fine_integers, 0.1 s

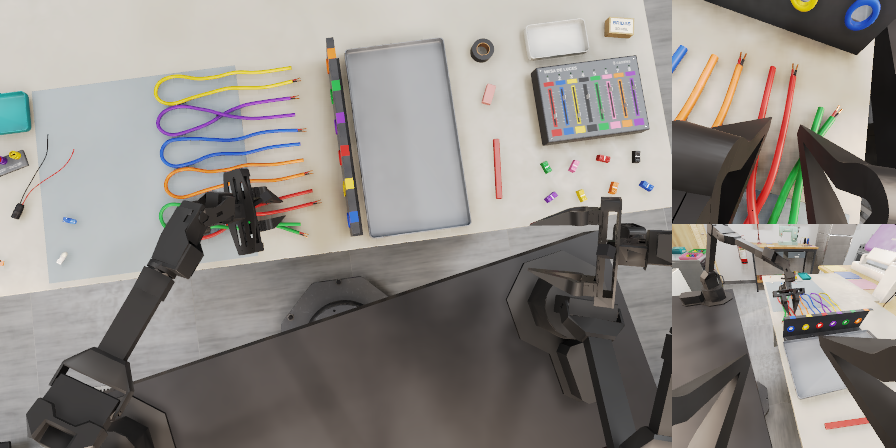R 215 -344 251, 36 82 -44, 93 -27 26, 66. L 416 19 24, -6 -55 -83, -99 12 -1, 26. Camera 290 -56 982, 7 -2 -100, -31 -95 0
21544,-34415,25070,-17576,-15593,-13320,6600,41639,1880,2417,17600,-19884,5483,2602

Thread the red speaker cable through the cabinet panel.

21552,-34418,25070,-17591,-15589,-13323,6600,41534,1317,1404,17597,-19922,5470,2603
